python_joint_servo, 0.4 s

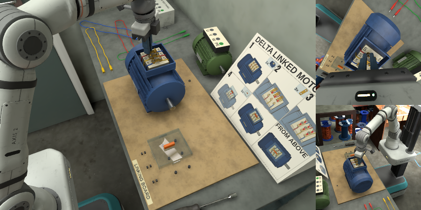R joints -32 31 73 0 76 -101, 576 324 242, 0 1 -100, 73 68 1, 9. Torso joints 402. Base. Camera 374 -309 754, 21 59 -78, 92 -39 -5
arm.servo_j([-0.560, 0.542, 1.265, 0.005, 1.327, -1.765])
arm.gripper.move(0.009)
torso.move(0.402)
base.move(0.000, 0.000, 0.000)

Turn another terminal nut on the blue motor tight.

arm.servo_j([-0.558, 0.543, 1.266, 0.009, 1.326, -0.830])
arm.gripper.move(0.000)
